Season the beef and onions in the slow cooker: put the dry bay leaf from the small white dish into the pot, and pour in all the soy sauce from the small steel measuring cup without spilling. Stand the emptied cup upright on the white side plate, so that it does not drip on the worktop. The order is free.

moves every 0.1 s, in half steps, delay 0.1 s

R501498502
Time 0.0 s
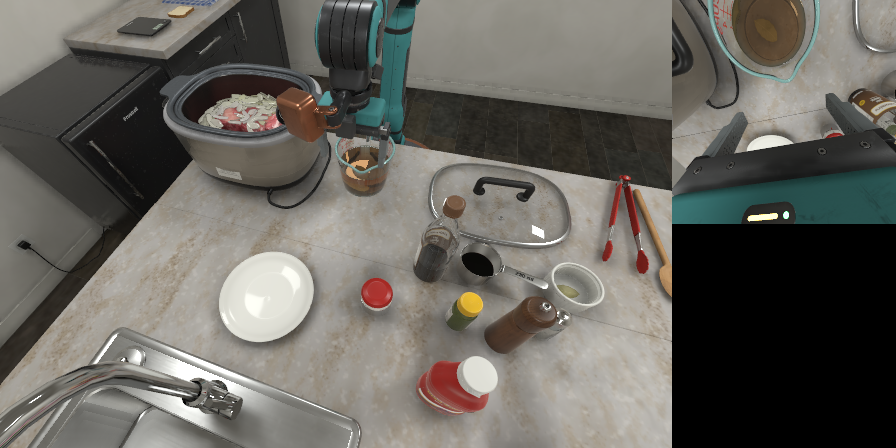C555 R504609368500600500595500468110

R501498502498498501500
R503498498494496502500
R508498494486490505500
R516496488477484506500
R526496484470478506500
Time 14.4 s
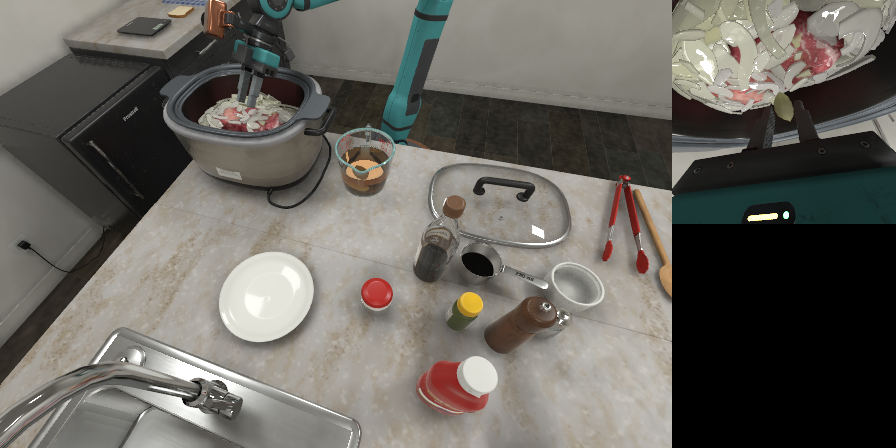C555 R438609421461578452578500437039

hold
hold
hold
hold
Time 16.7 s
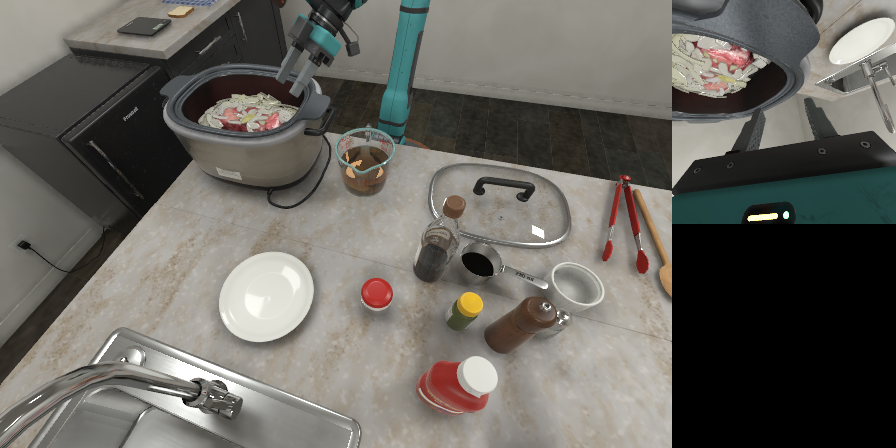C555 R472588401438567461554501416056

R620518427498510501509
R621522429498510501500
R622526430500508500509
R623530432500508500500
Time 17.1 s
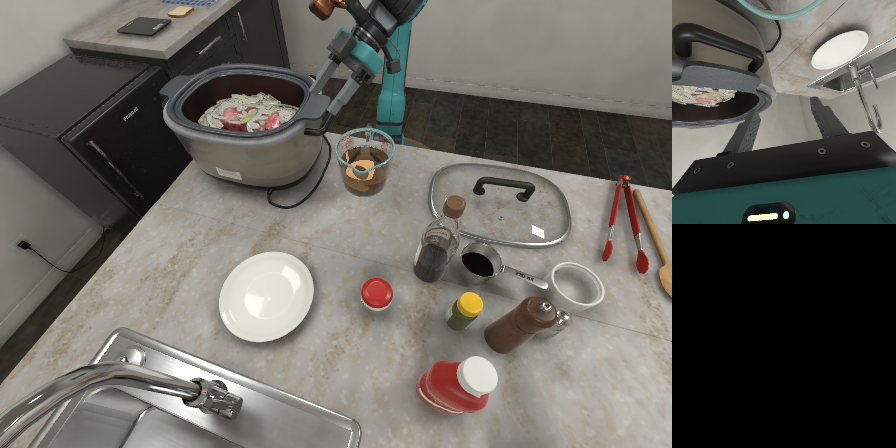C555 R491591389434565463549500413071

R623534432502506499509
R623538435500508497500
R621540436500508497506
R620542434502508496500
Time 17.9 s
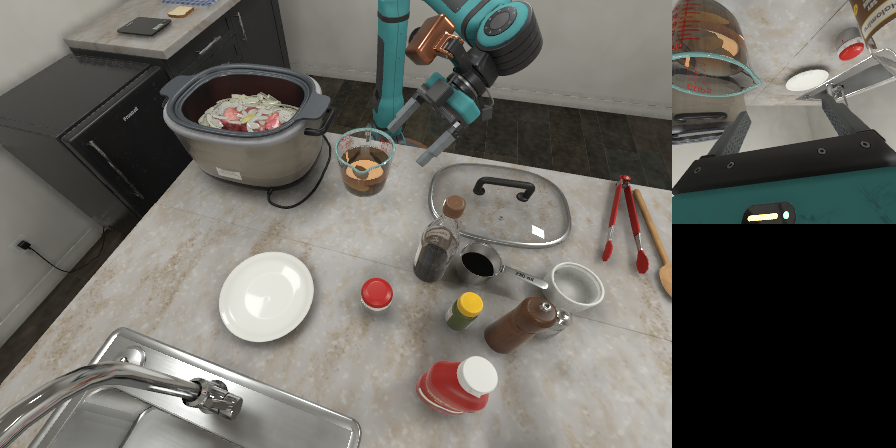C555 R532603366431566470539500408100

R609546422503514493500
R608544421501514494500
R604544419501516494500
R603544417501518494500
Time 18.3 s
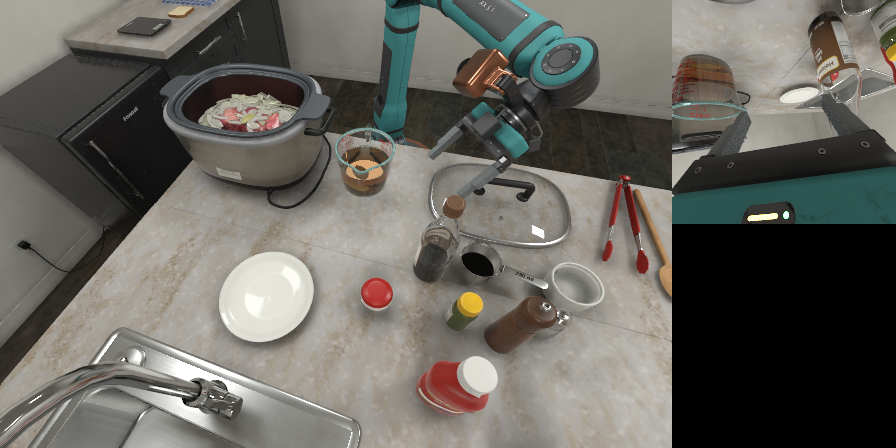C555 R550610353431568476532500405100

R599546415503520493500
R595550413503522493500
R586556414503524493500
R570564419500526493500
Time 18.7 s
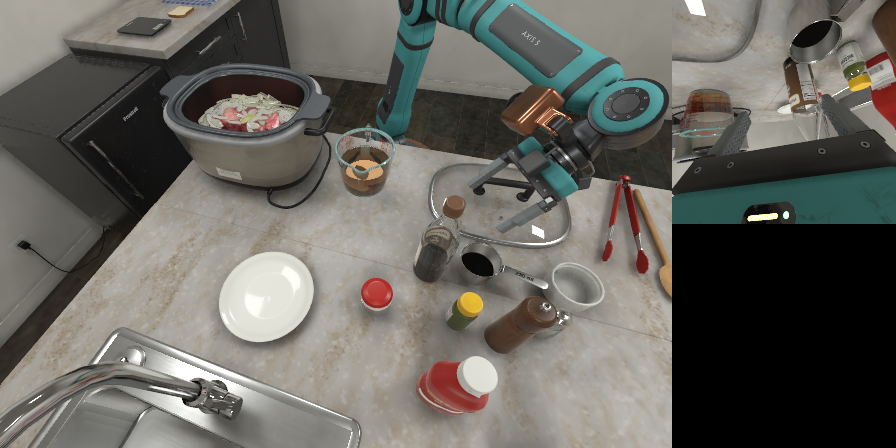C555 R568618339431571485521500402100

R547566432500526493500
R520558456500522493500
R501542477501516494500
R494522495500510497500
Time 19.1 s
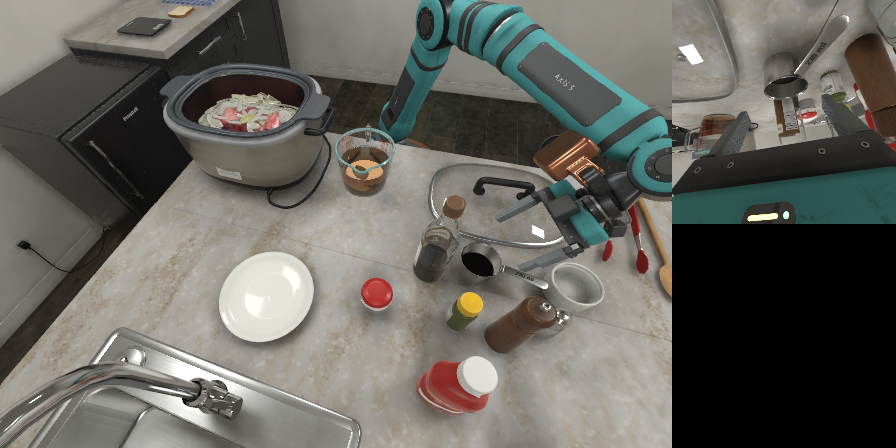C555 R577630326432573495507500400100

hold
hold
hold
hold
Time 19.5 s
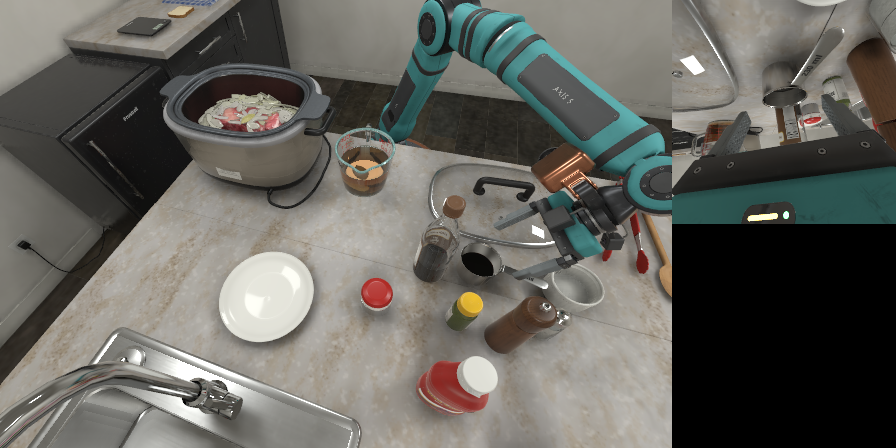C555 R577633325433574499502500400100

hold
hold
R495496503
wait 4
R491506501
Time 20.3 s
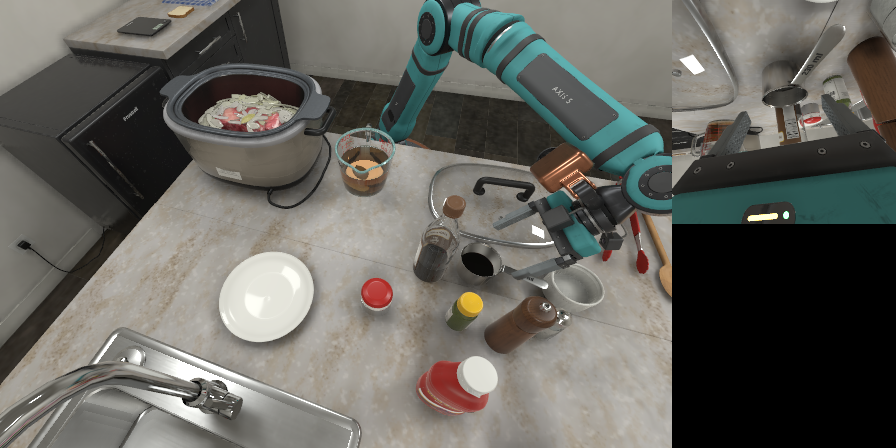C555 R576633325433574499502500400100

R484516502
R468534500
R458546500
R452554502
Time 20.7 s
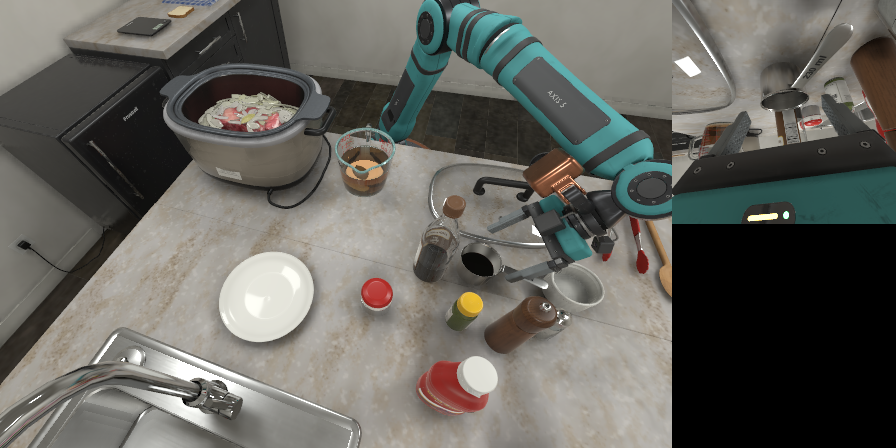C555 R573636325433574499502500400100

R455552502
R463542504
R472530502
R480518502
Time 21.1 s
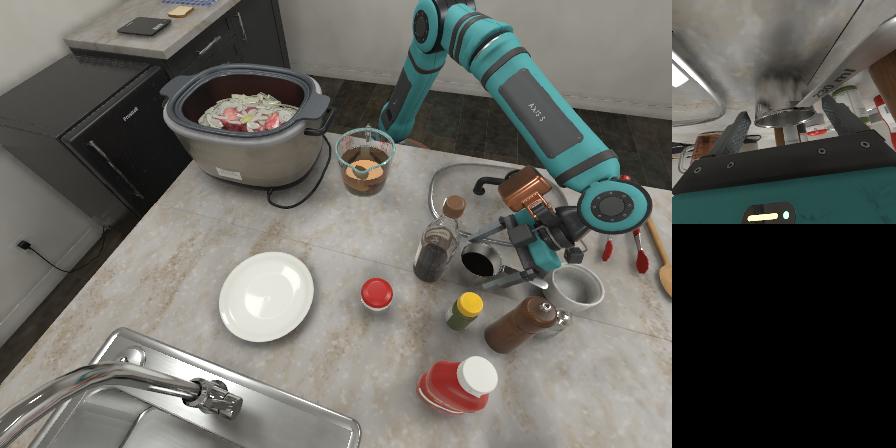C555 R566645325433574499502500400100

R488510501
hold
hold
R500498503499500498492
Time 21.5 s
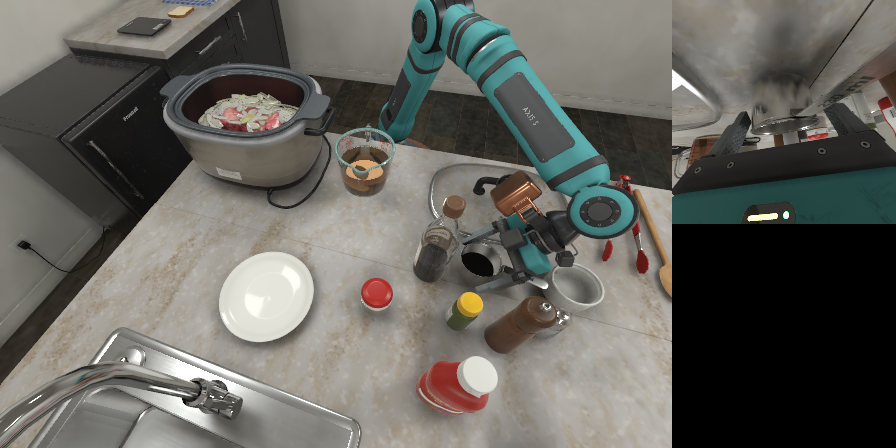C555 R565647325433574499502500400100

hold
R498496504500500500492
hold
R498496501500500500492
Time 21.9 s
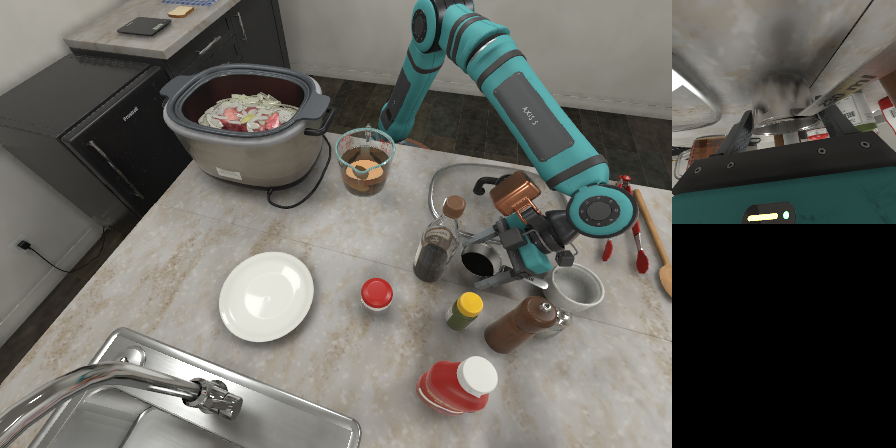C555 R564647325433574499502500400084

hold
R500498503500500500492
hold
hold
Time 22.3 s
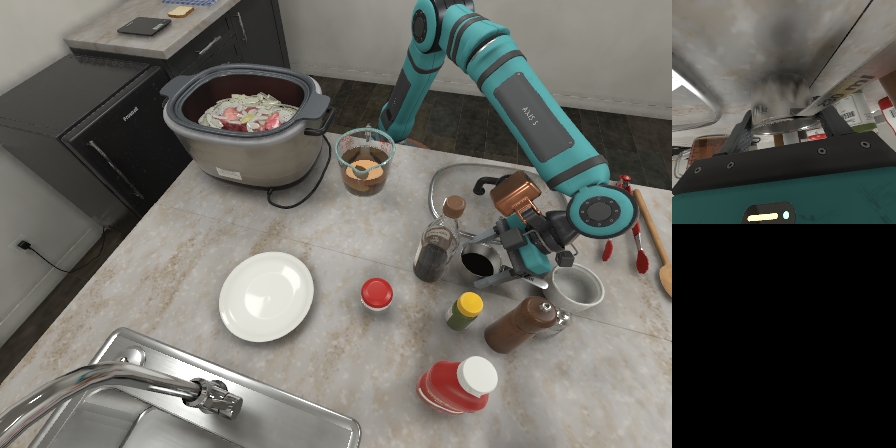C555 R564647325433574499502500400078

R500494503
R500490503
R501476504
R502462506499498498500
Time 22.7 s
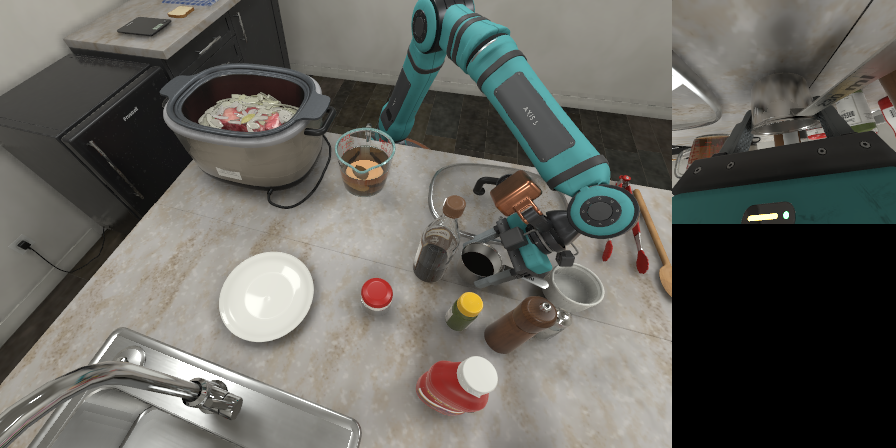C555 R565647325433574499502501400078

R503446510
R503438515497496500500
R503444518498496501500
R502456516
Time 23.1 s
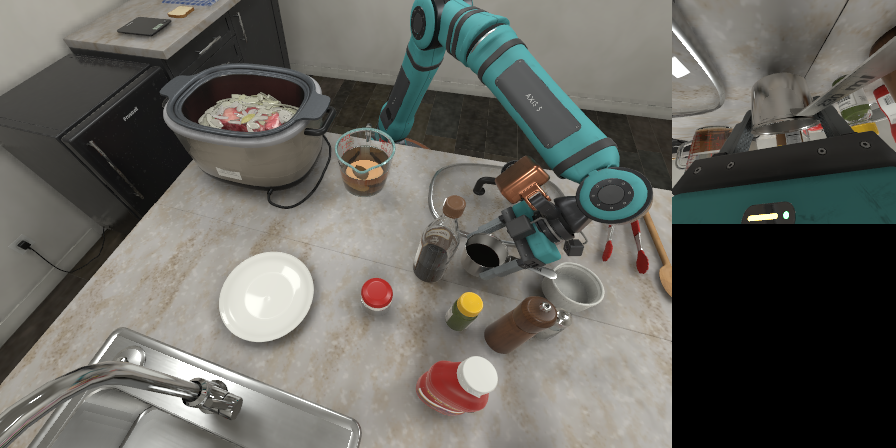C555 R565639326433575497504500400078

R499472513
hold
hold
hold
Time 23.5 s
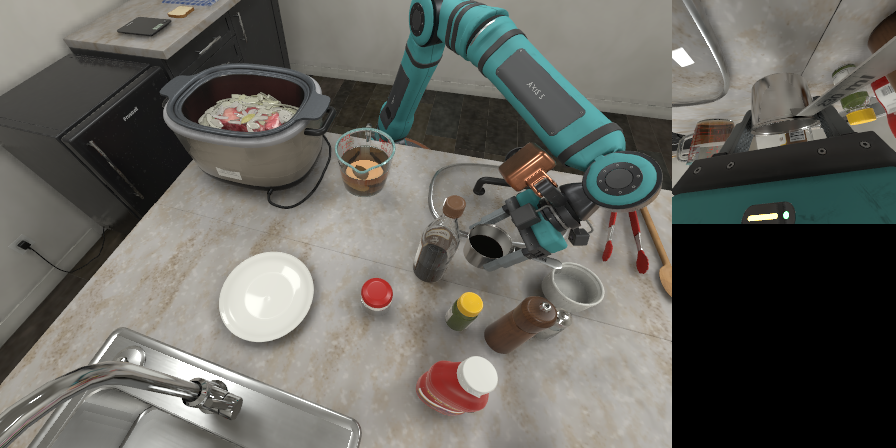C555 R565635328433574497505500400078

R499486508500498500500
R495472521500494500500
R489454547500488500500
R478440572500482500500
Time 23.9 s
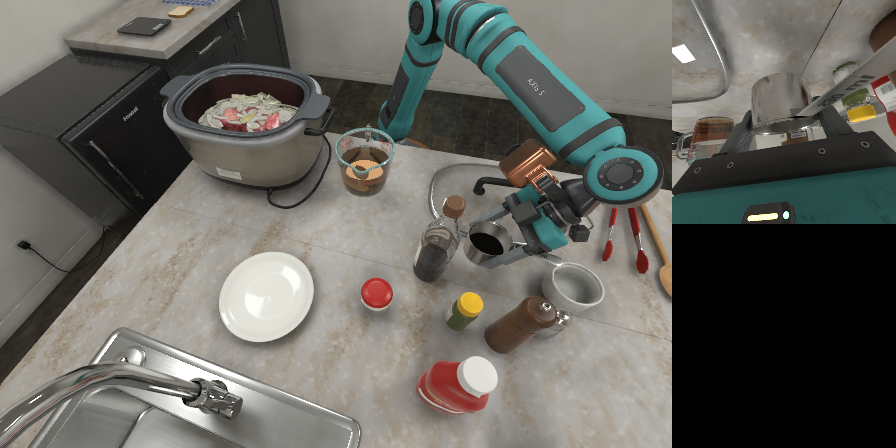C555 R565632330433574496507500400078

R460434595499476498500
R443436607499472498500
R428438605500468500500
R417440601500466500500
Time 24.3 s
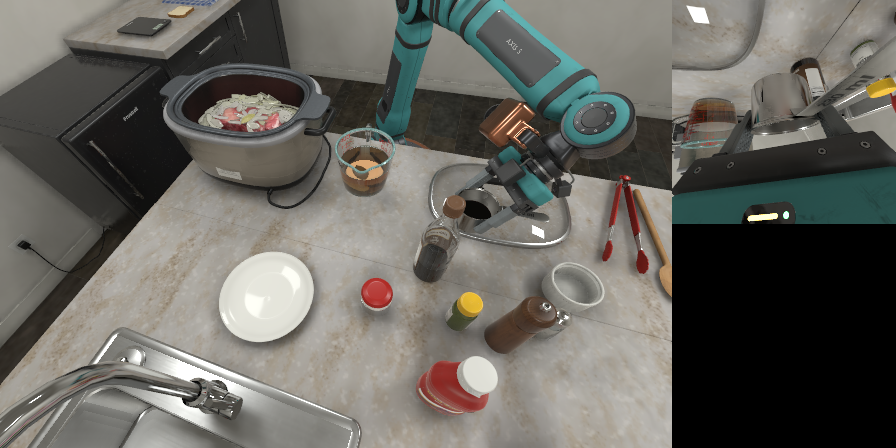C555 R558623344435574486520500402078

R407440590500464500500
R401438585500462500500
R396434579500462500500
R394434572500462500500
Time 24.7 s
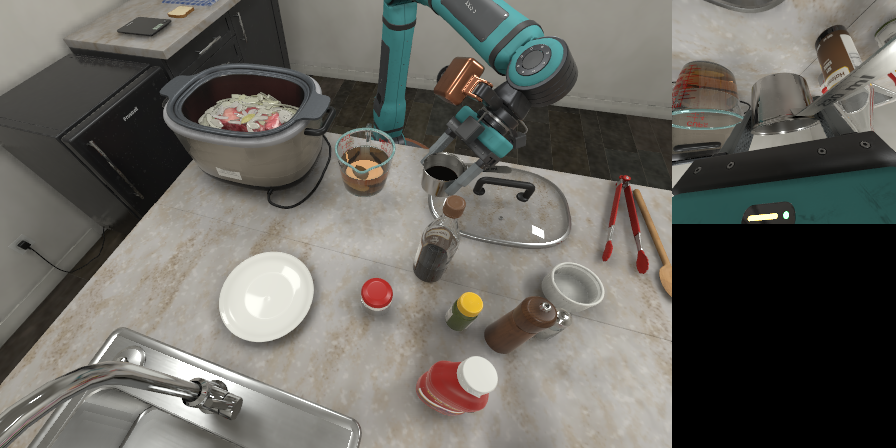C555 R543613359439575473541500409078

R392434569498462501500
R390436566498464501500
R387438566498464501500
R386438564498466501500
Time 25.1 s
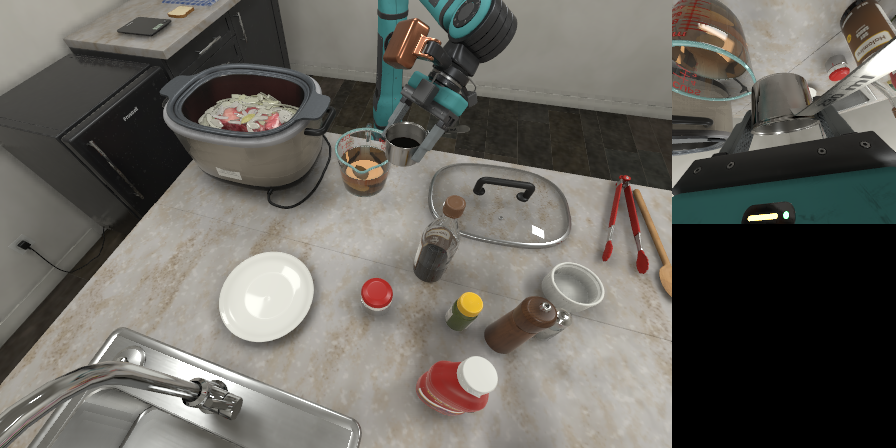C555 R525603370447575460560500420078

R384442565498466501500
R385446567498468501500
R387452566498470501500
R392458562498472501500
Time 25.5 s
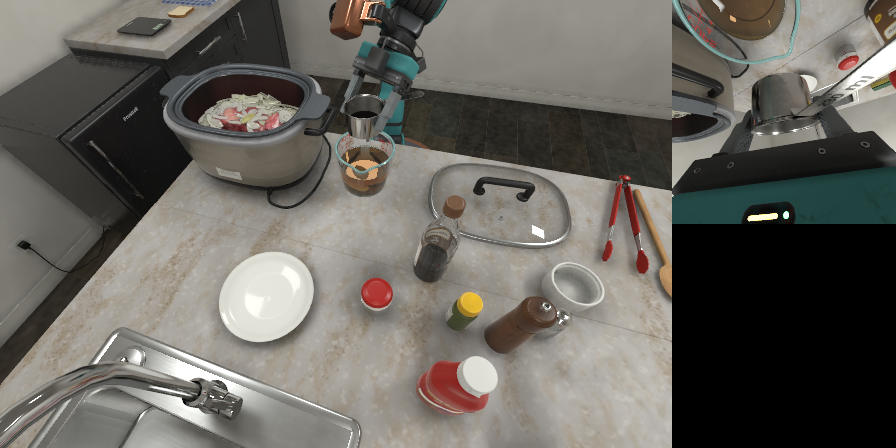C555 R506594381456575450574500433078

R395464560498474501500
R398470560501478502500
R399476562501480502500
R399482565501482502500
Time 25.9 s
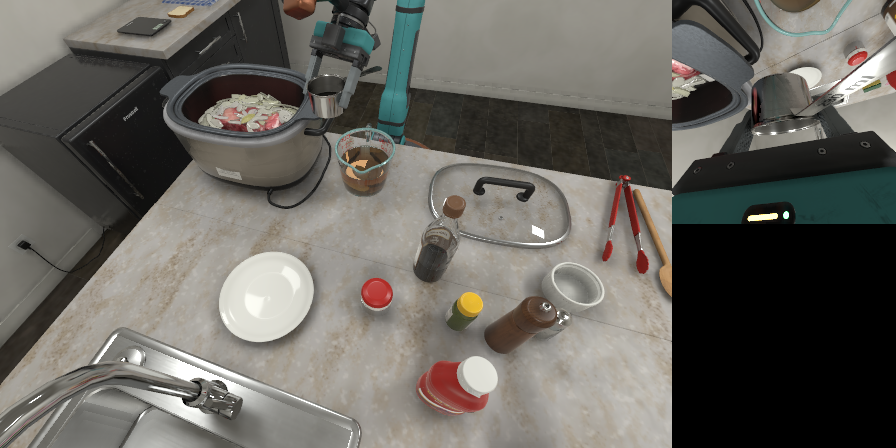C555 R488588391464574444584500445078

R400486566500482500500
R399490569498482501500
R398494570498484501500
R396500574501486502500
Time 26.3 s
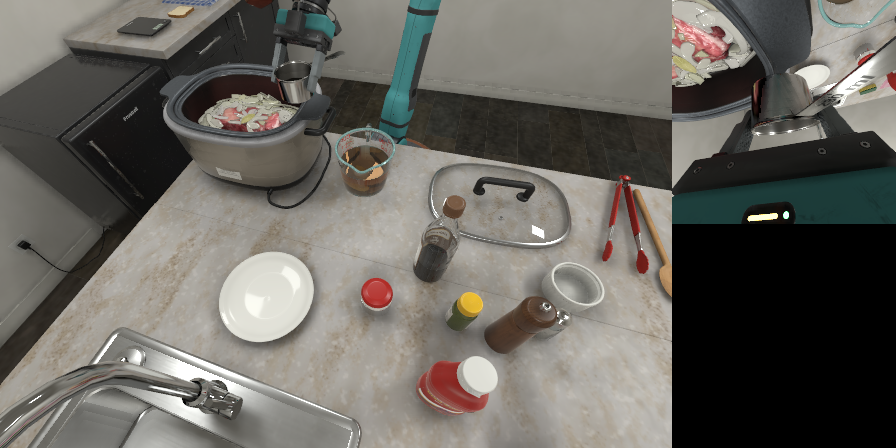C555 R472586402470574440589499455078

R392504576501486502500
R389512582504486502500
R387520585505486504500
R391528585513488511500
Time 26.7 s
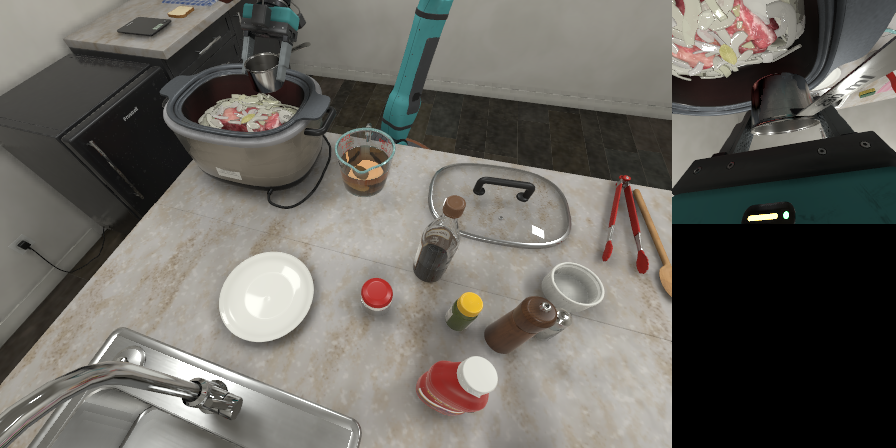C555 R453588414475574438593500463078

R400538581522488517500
R421540566532490524500
R446538545537492528500
R471532525539494531500
